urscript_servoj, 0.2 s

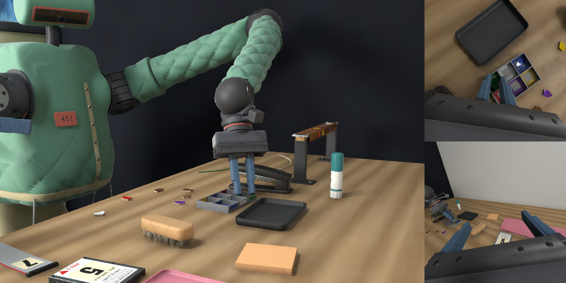R joints 9 42 35 123 -93 65 -29, 645 -536 201, 84 53 -9, 54 -83 17, 110. L joints 116 23 -120 109 91 -45 39, 751 -76 27, 29 -30 -91, -73 -69 0, 19. Torso joints 457. Camera 1185 -866 258, -54 83 -14, 84 54 -1
servoj([0.1508, 0.7303, 0.6083, 2.1534, -1.6166, 1.1427, -0.5068]) # right
rq_move(0) # right
servoj([2.0307, 0.4073, -2.0909, 1.9096, 1.5837, -0.7835, 0.6863]) # left
rq_move(211) # left
set_torso([0.457])

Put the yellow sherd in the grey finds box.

servoj([2.0347, 0.4097, -2.0851, 1.9086, 1.5924, -0.7898, 0.6801]) # left
